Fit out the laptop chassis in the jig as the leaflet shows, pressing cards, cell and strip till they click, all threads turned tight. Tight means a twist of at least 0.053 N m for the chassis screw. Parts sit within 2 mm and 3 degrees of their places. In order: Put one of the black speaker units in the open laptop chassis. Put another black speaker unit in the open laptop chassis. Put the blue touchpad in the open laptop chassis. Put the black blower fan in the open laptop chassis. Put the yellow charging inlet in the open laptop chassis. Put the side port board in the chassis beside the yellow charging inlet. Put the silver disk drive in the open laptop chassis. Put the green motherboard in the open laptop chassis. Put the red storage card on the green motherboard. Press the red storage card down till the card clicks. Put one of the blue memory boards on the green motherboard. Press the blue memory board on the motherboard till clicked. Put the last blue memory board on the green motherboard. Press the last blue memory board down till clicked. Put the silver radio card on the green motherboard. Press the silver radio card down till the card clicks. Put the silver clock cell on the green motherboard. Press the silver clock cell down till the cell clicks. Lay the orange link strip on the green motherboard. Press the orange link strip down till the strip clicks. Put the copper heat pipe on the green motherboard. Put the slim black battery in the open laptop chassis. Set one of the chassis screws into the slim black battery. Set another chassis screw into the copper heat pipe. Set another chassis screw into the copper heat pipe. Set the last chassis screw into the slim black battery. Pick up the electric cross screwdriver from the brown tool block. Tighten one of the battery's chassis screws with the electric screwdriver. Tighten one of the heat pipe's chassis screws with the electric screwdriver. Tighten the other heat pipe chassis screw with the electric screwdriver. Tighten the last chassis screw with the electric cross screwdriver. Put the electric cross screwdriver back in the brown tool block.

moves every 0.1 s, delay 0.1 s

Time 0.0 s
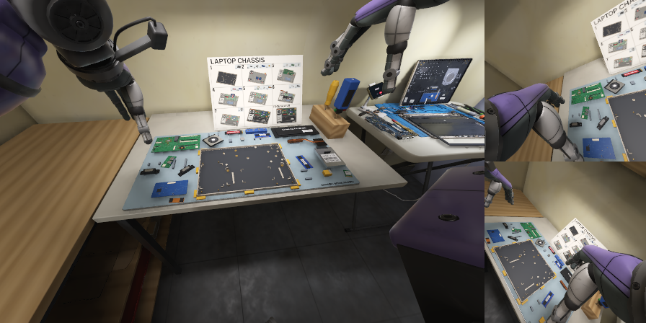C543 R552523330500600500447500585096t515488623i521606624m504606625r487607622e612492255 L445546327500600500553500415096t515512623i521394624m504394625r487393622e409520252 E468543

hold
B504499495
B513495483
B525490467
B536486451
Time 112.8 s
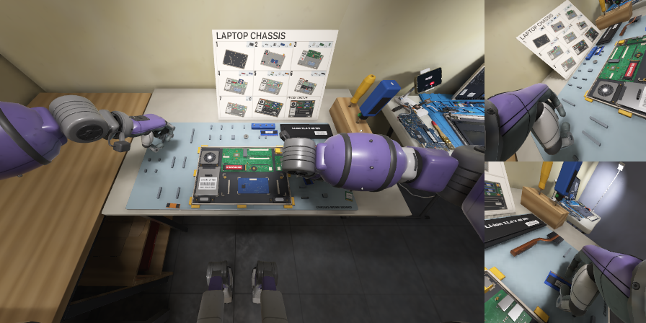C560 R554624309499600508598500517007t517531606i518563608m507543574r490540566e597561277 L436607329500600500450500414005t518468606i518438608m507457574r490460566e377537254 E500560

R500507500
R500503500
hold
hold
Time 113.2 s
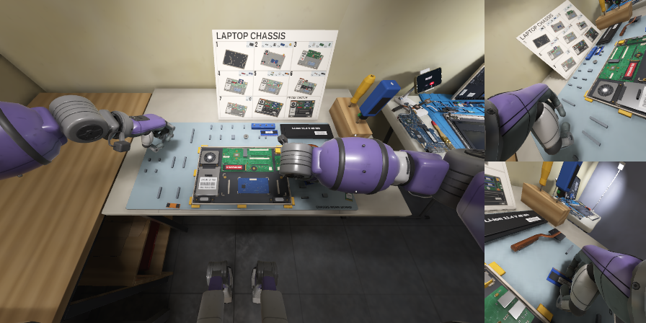C560 R554627309499600509598499517007t517531606i518563607m507543574r490540566e596562277 L437607329500600500450500414005t518468606i518438608m507457574r490460566e377537254 E500560

Rt500504501i500496501
hold
Ri500495500
Rt501500500i500499500
Rt501501499i501498499m500500499r500500499
Rt501504497i501496497m500500497r500500497
Rt501506497i501494497
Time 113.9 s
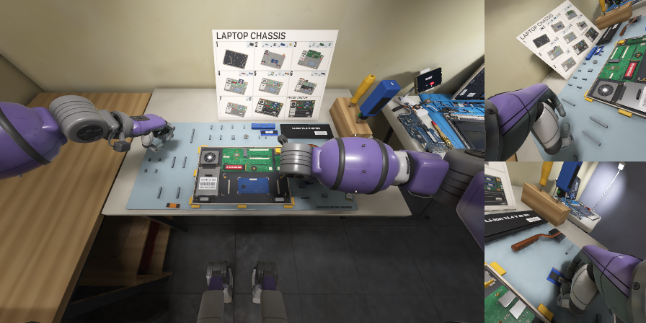C560 R553627309499600509598499517003t517533606i518559607m507543574r490540566e596562277 L437607329500600500450500414005t518468606i518438608m507457574r490460566e377537254 E500560

Rm500500497r500500497
Rt501507497i501493497m500500497r500500497
Rm500500497
Rm500500497r500500497
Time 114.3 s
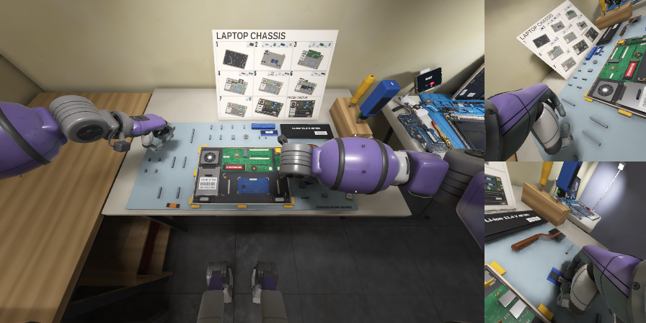C560 R553627309499600509598499518003t518533606i518560607m507543570r490540562e596562277 L437607329500600500450500414005t518468606i518438608m507457574r490460566e377537254 E500560

hold
Rm500500497r500501497
R501497500
R500489500
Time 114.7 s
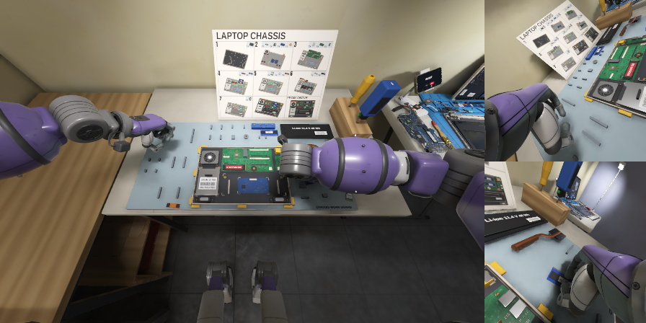C560 R553627309499600509598499518003t518534606i518560607m507543566r490541559e596562277 L436607329500600500450500414005t518468606i518438608m507457574r490460566e377537254 E500560

R494482504500496500500i501492497m500501498r500501498
R483480510500490500500e493491513
R475484515500482500500e489490516
R471491517500474500500m500501498r500501499e491490515
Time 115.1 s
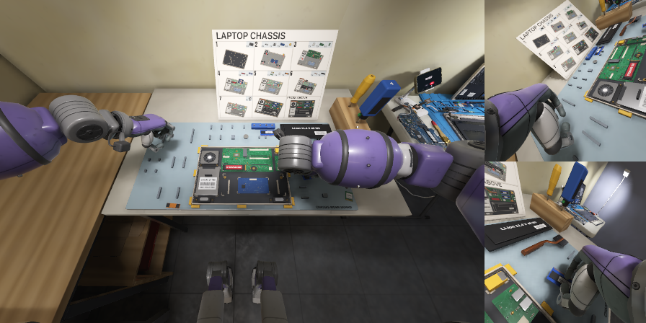C560 R549620311498600509596499527003t518533606i518559608m507544564r490542556e595560279 L436607329500600500450500414005t518468606i518438608m507457574r490460566e377537254 E500560

R470496517500467500500e494489512
R473499516500464500500e499488507
R474499516500462501500e503486504
R474500516500462501500e506487502
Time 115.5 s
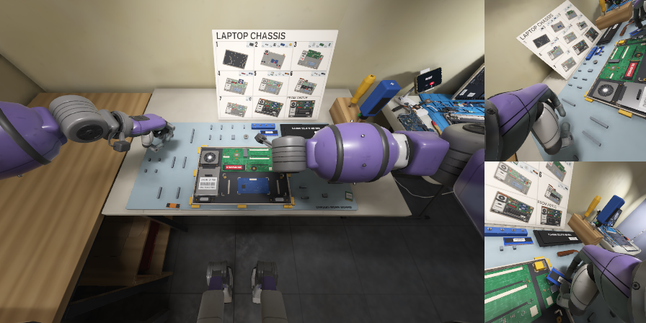C560 R537619318495600506573499568004t518533606i518559608m507545562r490543556e593555284 L436607329500600500450500414005t518468606i518438608m507457574r490460566e377537254 E500560

R474500516500463501500e505487502
R473500517500463501500e504486503
R471501518500465501500e500488505
R470503518500470501500e494492508
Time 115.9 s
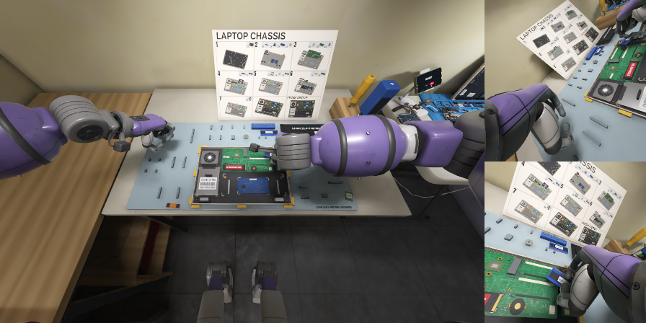C560 R526619325492600502528500596004t518533606i518559608m507545562r490543556e594550286 L436607329500600500450500414005t518468606i518438608m507457574r490460566e377537254 E500560

R473506517500478501500
R480511513500487501500
R488511507
R495508502
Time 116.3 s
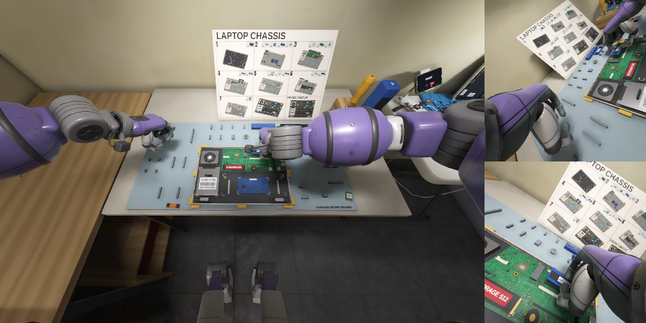C560 R516622331492600500501500600004t518533606i518559608m507545562r490543556e590548289 L437607329500600500450500414005t518468606i518438608m507457574r490460566e377537254 E500560

hold
R501501500501500501500
hold
R500500500t499507496i502492495
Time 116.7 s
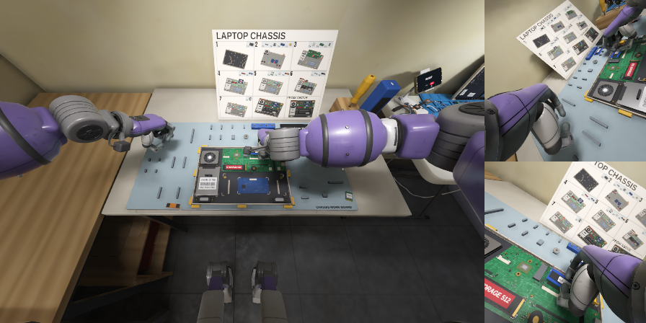C560 R515623332491600500501500600004t518533606i518559608m507545562r490543556e589550289 L436607329500600500450500414005t518468606i518438608m507457574r490460566e377537254 E500560

hold
hold
R500500499500497501500
R500500498501495502500
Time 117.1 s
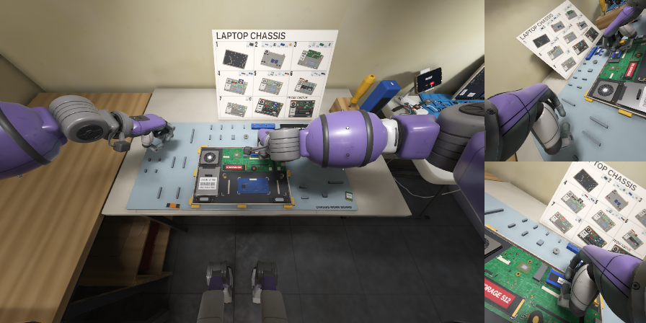C560 R515623331490600501500500600004t517533606i519559608m507545562r490543556e589550289 L436607329500600500450500414005t518468606i518438608m507457574r490460566e377537254 E500560

R501501499501496502500
R501501500501498501500
hold
hold
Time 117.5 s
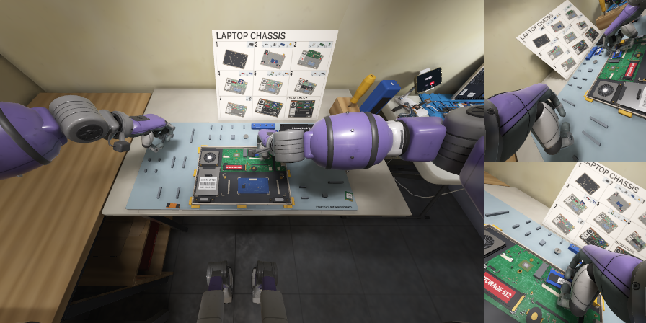C560 R515624331488599501495498600004t517533606i519559608m507545562r490543556e591550288 L436607329500600500450500414005t518468606i518438608m507457574r490460566e377537254 E500560

hold
R499499499499504500500
R499499499499508500500
R499498500499509500500
R500498500499508500500e495499504
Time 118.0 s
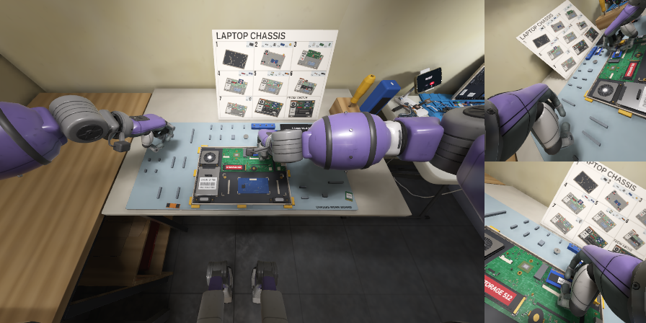C560 R515623331488599501501499600004t517533606i519559608m507545562r490543556e590551288 L436607329500600500450500414005t518468606i518438608m507457574r490460566e377537254 E500560

R501499500499505500500
R500500500
R500500500
hold
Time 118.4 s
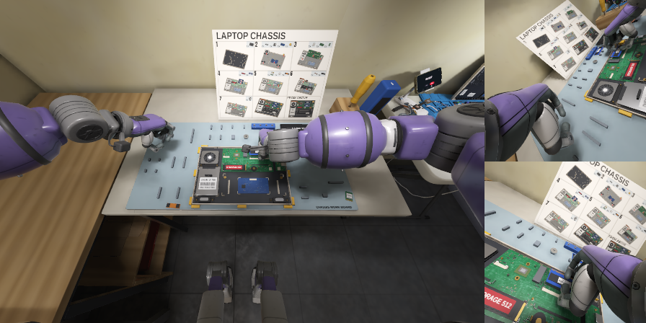C560 R515623331488599501509500600004t517533606i519559608m507545562r490543556e589550289 L437607329500600500450500414005t518468606i518438608m507457574r490460566e377537254 E500560

hold
R500501500
R500503500
R500504500t502507497
R501504500
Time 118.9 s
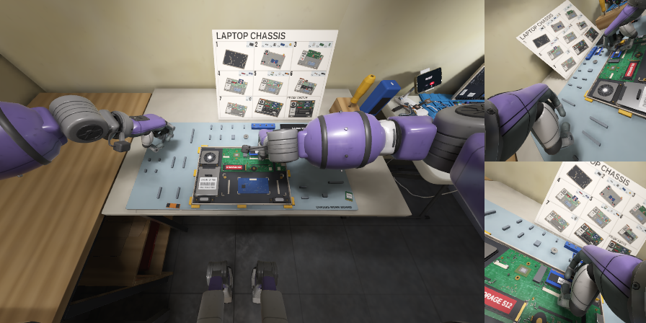C560 R515624331488599501509500600004t517533606i519559608m507545562r490543556e588551289 L436607329500600500450500414005t518468606i518438608m507457574r490460566e377537254 E500560

R501503500
R500503500
hold
hold
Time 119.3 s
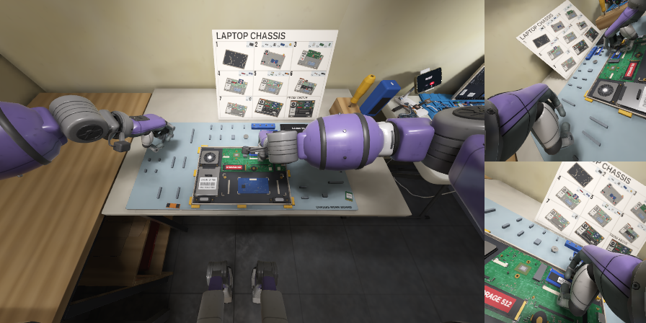C560 R515625331488599501509500600004t518533606i519559608m507545562r490543556e588551289 L436607329500600500450500414005t518468606i518438608m507457574r490460566e377537254 E500560

hold
R500498500
R500496500
hold
hold
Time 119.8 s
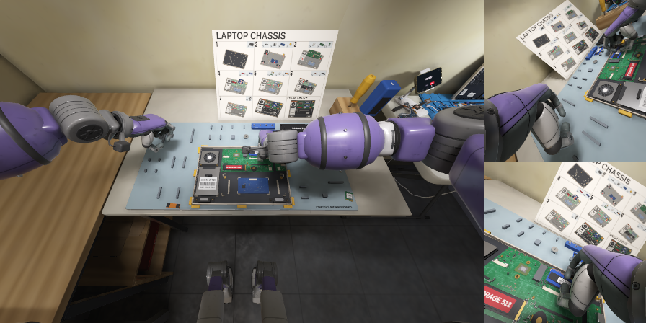C560 R515624331488599501508500600004t518533607i519559608m507545562r490543556e588551289 L436607329500600500450500414005t518468606i518438608m507457574r490460566e377537254 E500560

hold
R500500500498498501500
R500500501497496502500
R501500501497495502500
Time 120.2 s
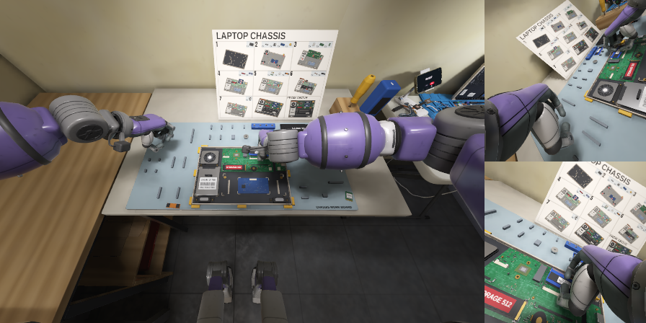C560 R515624331488599500507501600004t518533607i519559607m507545562r490543556e589551289 L436607329500600500450500414005t518468606i518438608m507457574r490460566e377537254 E500560

R500500501497495502500
hold
R500500500499498501500
hold
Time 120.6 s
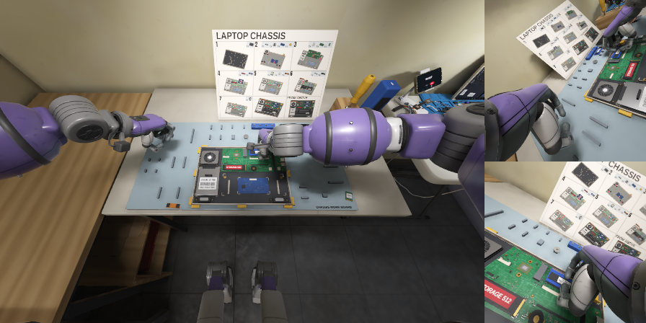C560 R515624331486599495501505600004t518533607i519558607m507545562r490543556e590549288 L436607329500600500450500414005t518468606i518438608m507457574r490460566e377537254 E500560

R501500500500500500500
Rt500508496i500493497
hold
hold
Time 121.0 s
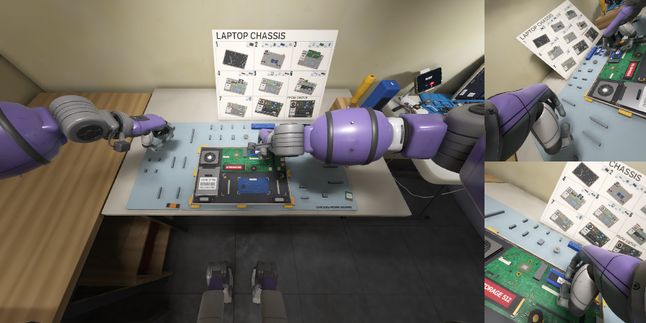C560 R515624331485599495501505600004t518533607i519559608m507545562r490543556e591549288 L436607329500600500450500414005t518468606i518438608m507457574r490460566e377537254 E500560

hold
R500501500
R500503500
R500504500
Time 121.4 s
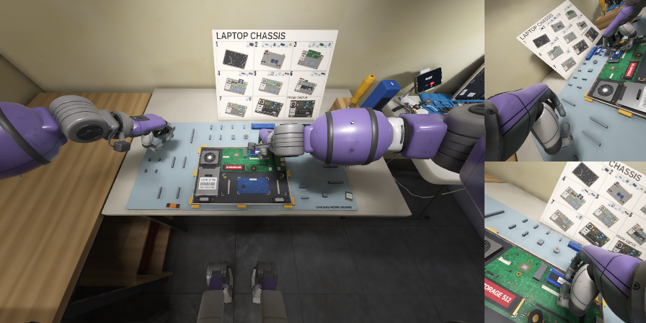C560 R515624331485599495501505600004t518533607i518559608m507545562r490543556e591549288 L436607329500600500450500414005t518468606i518438608m507457574r490460566e377537254 E500560

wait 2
Rt500506496i501495497
Rt500502499i500498499
Rt500499500i500501500
Rt500498500
Rt500497500i500502500
Rt500497500i499503500
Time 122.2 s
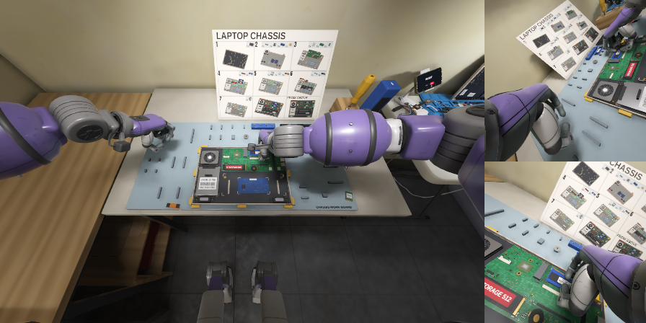C560 R515625331485599495501505600005t518532607i518559607m507545562r490543556e591550288 L436607329500600500450500414005t518468606i518438608m507457574r490460566e377537254 E500560

Ri499504500
Ri499504501
hold
hold
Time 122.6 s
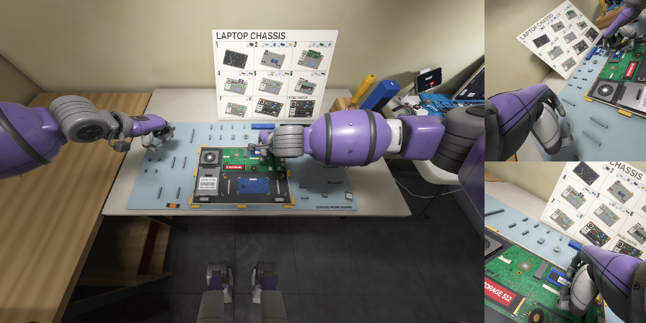C560 R515625331485599495501505600009t518529607i518562607m507545562r490543556e591550288 L436607329500600500450500414005t518468606i518438608m507457574r490460566e377537254 E500560

Rt500501500
R500498500
R500496500i499502502
Rm500500501
Ri500501500m500499505r500498505
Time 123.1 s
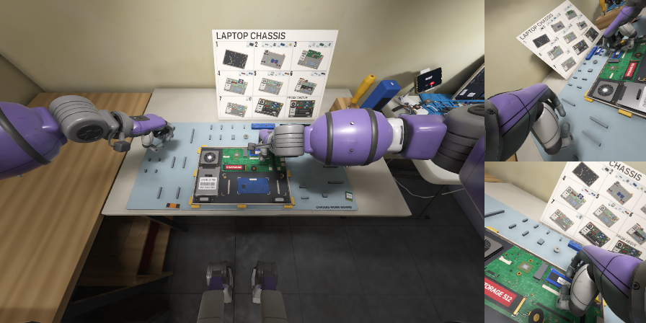C560 R515624331485599495501505600009t518530607i518564608m507545562r490543556e591550288 L436607329500600500450500414005t518468606i518438608m507457574r490460566e377537254 E500560

Ri500499499m500499506r500497506
Rm500500506r500498508
R500500501500499499500t500503500i501496500m500499508r500499507
R499499500501499497500t500505500i501495500
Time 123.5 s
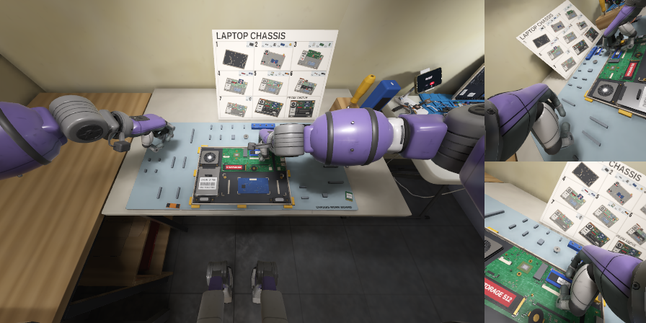C560 R515624331485599495501505600008t518530607i518563608m507544569r490540563e591549288 L436607329500600500450500414005t518468606i518438608m507457574r490460566e377537254 E500560

R499499500502500495500i501495500r500500502
R499500499503500493500i500496500
R500500499503500492500t500502500
R499500499503500493500e489498508
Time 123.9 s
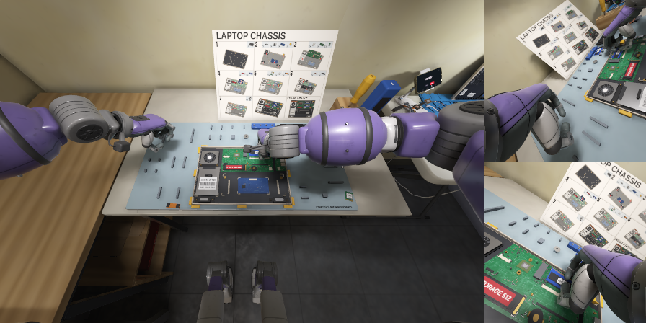C560 R515624331493600498500502600000t518535607i518558608m507543574r490540566e589549290 L436607329500600500450500414005t518468606i518438608m507457574r490460566e377537254 E500560

R499500500502500494500t500499499
R500502500t500502498i501495498m500500499r500500499
R501503500t500501500i500500499m499500500r500501500
R500505500t500502499i500497498r500500499
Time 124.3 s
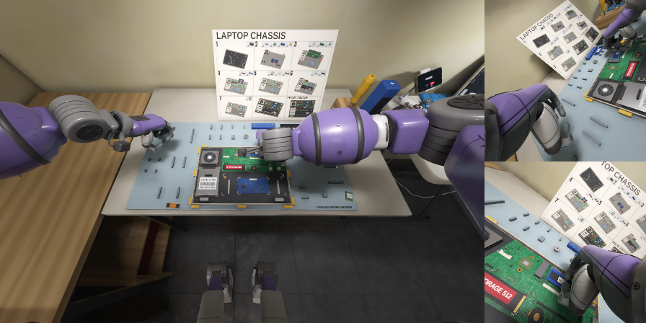C560 R516624331500600500500500600000t518536605i519555607m507543574r490540566e585549292 L437607329500600500450500414005t518468606i518438608m507457574r490460566e377537254 E500560

R500505500t500501501i500502501r500500501
R499506500
R500507499t500501500i500500501
R500509499t500504498i500497499m500500498r500500497
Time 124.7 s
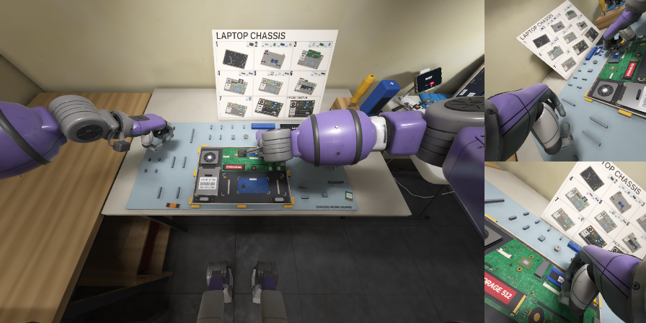C560 R515625331500600500500500600000t518538605i519555606m506543574r490540566e585550292 L436607329500600500450500414005t518468606i518438608m507457574r490460566e377537254 E500560

R500511499t501506497i501495498m501500497
R500512499t501505498
R500512497m500500497r500500497
Rm500500497r500500497 L500500501
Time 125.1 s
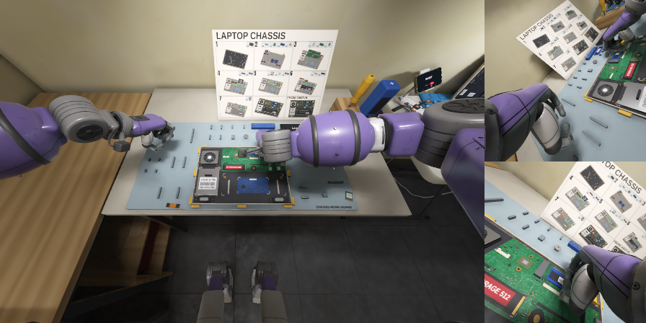C560 R515626332500600501501499600000t518541603i520552604m507543571r490540563e585550292 L436607329500600500450500414005t518468606i518438608m507457574r490460566e377537254 E500560

hold
Ri500498501m500500497r500500497
hold
R500510497t501502501m500500497
R500507497t500499502i499501502m500500501r500500501
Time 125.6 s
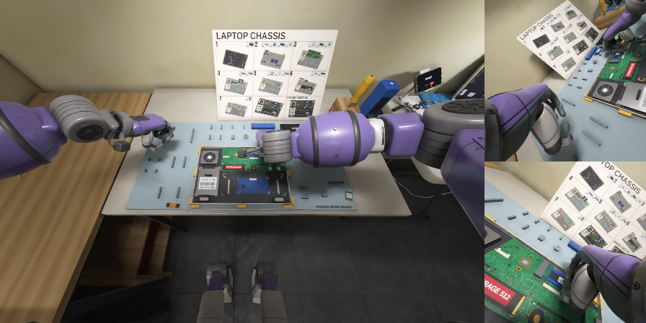C560 R515626332500600501501499600000t518541603i520552604m506543567r490540559e585551292 L436607329500600500450500414005t518468606i518438608m507457574r490460566e377537254 E500560

R500503497t500495503i499506503m500500505r500500505
R500498497t500492504i498509504m500500506r500500507
R500493498t500491504i498509504
R500494500t500492503i498508503m500500502r500500503
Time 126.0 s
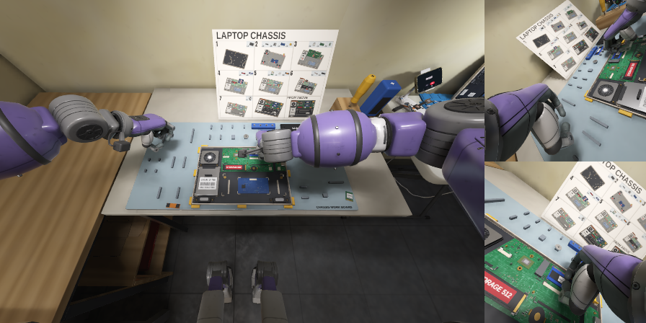C560 R515625331500600500500500600000t518536605i519558607m506543571r490540564e585550291 L437607329500600500450500414005t518468606i518438608m507457574r490460566e377537254 E500560

R500497500t500497501i499503501m500500502
Ri500501500
Rt500501499i500499499m500501502
R500499500t500498499i500502499
R501492502500496500500t499492501i499508500
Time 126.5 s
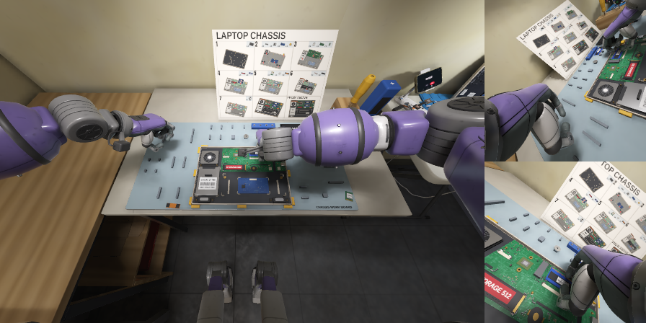C560 R515623331500600500500500600006t518532607i518563608m507543574r490540566e586549292 L436607329500600500450500414005t518468606i518438608m507457574r490460566e377537254 E500560

R501485504501491501500t499488500i499513500e509485499
R503482508502483502500t498486504i498516505e517479496
R505482511502475503500t497484511i498517513e521477492
R507486514501469503500t498484516i498516517e522477490
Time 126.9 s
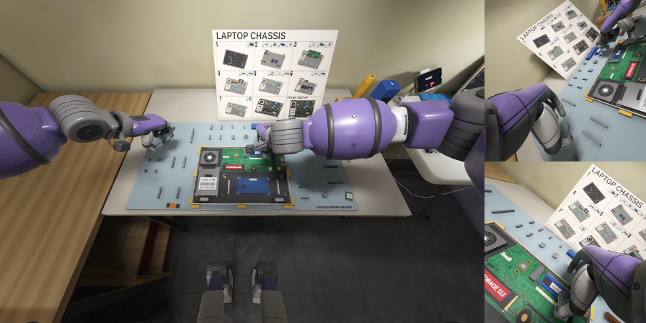C560 R516618333498600502483498599027t516518609i516578611m507544575r490540566e589544291 L437607329500600500450500414005t518468606i518438608m507457574r490460566e377537254 E500560

R507489516501465504500t500487513e517475492
R506493515500465504500e509470498
R505494514500467505500e495461508
R503496511500475505500t500499501e484459514
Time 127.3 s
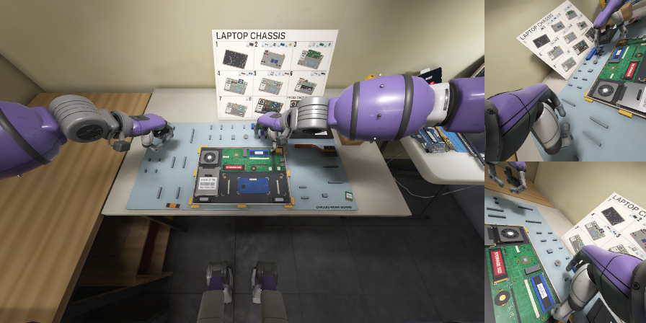C560 R518614339493600500439496579049t516503624i514591626m507544575r490540566e596534288 L436607329500600500450500414005t518468606i518438608m507457574r490460566e377537254 E500560

R503497510501485503500e478462515
R503498510502492501500e487482508
R503499508501493500500e505512497
R503500504499491501500e516529490
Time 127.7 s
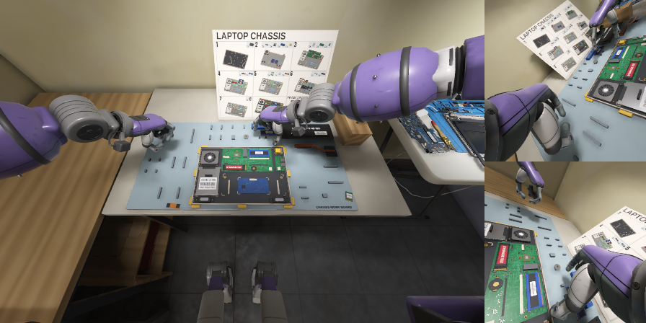C560 R520613343490599500424492564050t515503625i514591626m507544575r490540566e590520293 L436607329500600500450500414005t518468606i518438608m507457574r490460566e378537254 E500560

R503499502499490501500e515529489
R502498503500491501500
R501499504500491501500
R502500506499488502500
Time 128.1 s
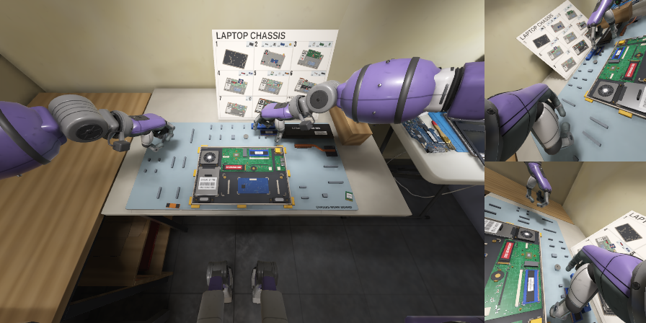C560 R520612344489599498416492554050t515503625i514591626m507544575r490540566e594531290 L436607329500600500450500414005t518468606i518438608m507457574r490460566e377537254 E500560

R505500512499479502500e492536499
R506499517499472503500e479535507
R507500520498470504500e465525516
R506499521498473503500
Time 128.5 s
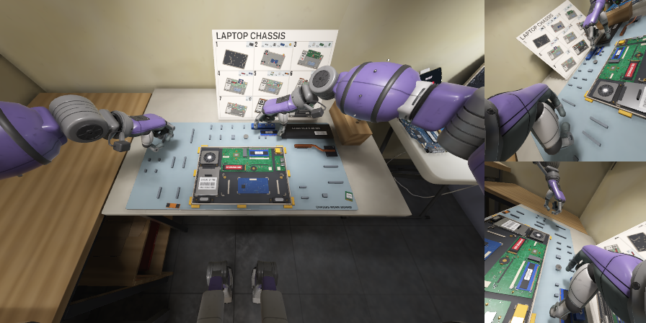C560 R522612350486599492404489526050t515502625i514591626m507544575r490540566e591544290 L436607329500600500450500414005t518468606i518438608m507457574r490460566e377537254 E500560

R506504518499480502500
R505509514500489501500
R503509508500495500500
R501505504
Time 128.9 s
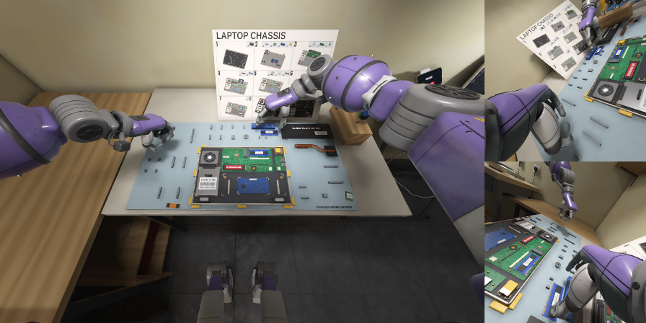C560 R525614356485598487401485502050t515502625i514591626m507544575r490540566e574549298 L437607329500600500450500414005t518468606i518438608m507457574r490460566e377537254 E500560

R501502501
hold
hold
hold
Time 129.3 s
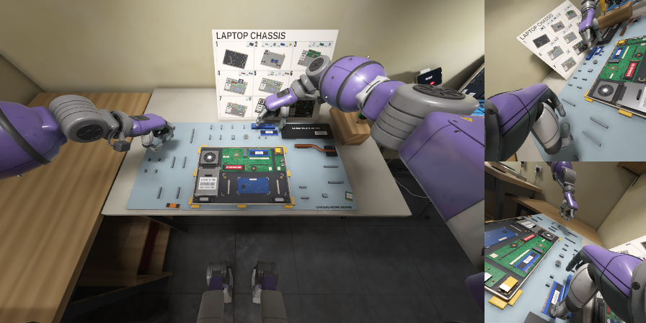C560 R525615357486598487401486501050t515502625i514591626m507544575r490540566e570549299 L437607329500600500450500414005t518468606i518438608m507457574r490460566e377537254 E500560

R499505500
R499510500
R498513500501500500500
R499512500
R499509500
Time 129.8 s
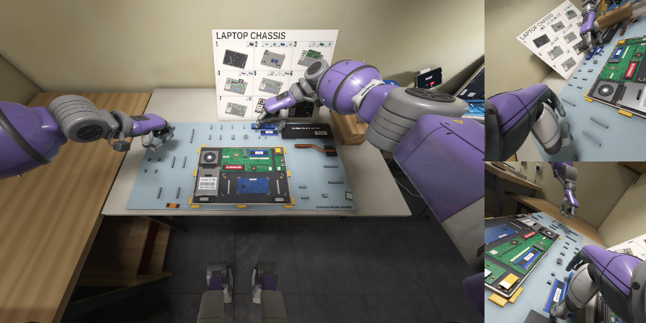C560 R524618357486598487401486501050t515502625i514591626m507544575r490540566e568551299 L436607329500600500450500414005t518468606i518438608m507457574r490460566e377537254 E500560

R500507500
R497504501
R494502501
R490501500
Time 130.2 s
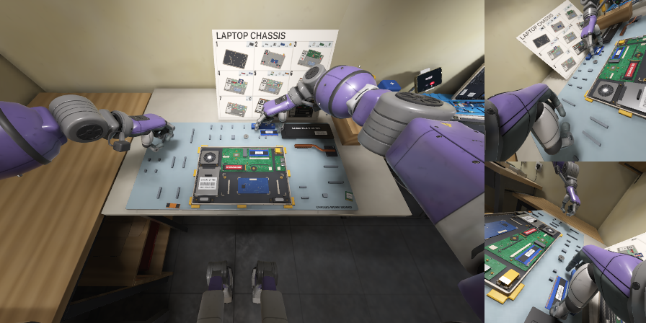C560 R524621357486598487401486501051t516502625i514591626m507544575r490540566e566553299 L437607329500600500450500414005t518468606i518438608m507457574r490460566e377537254 E500560

R487501500t499502500
R486501500t499503500
R485501499
R485500499t499504500
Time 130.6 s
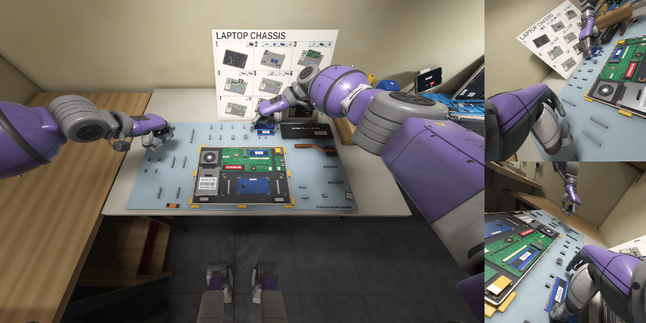C560 R519621357486598488401486501052t515500624i514591626m507544575r490540566e564553299 L436607329500600500450500414005t518468606i518438608m507457574r490460566e377537254 E500560

R486500500
R486501500
R486501500500500500500t500502500
R487500500
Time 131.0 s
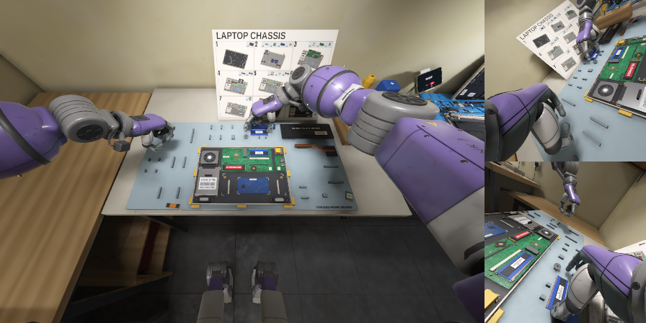C560 R513621357486598487401486501050t515503624i514591626m507544575r490540566e561553300 L436607329500600500450500414005t518468606i518438608m507457574r490460566e377537254 E500560

R488500501
hold
R497500500
hold
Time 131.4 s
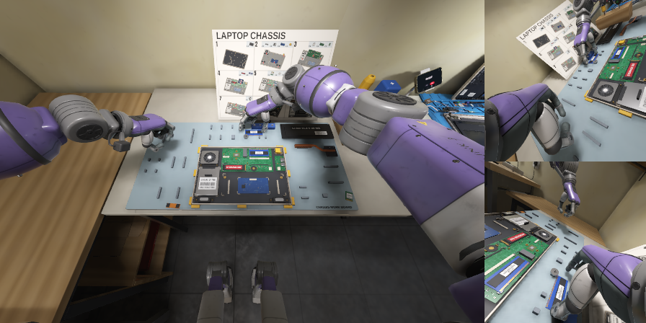C560 R509621357487598487401487501049t515503624i514591626m507544575r490540566e558554300 L436607329500600500450500414005t518468606i518438608m507457574r490460566e377537254 E500560

hold
Rt500500501
R498500500
R494500500
R490501500t501500500
